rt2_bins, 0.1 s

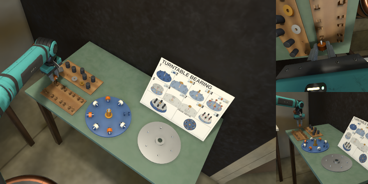R 645 329 882, 0 0 -100, -99 -16 0, 27. Camera 246 -393 1847, 53 26 -81, 60 -79 14

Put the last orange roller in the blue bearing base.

0 133 109 133 128 128 136 255
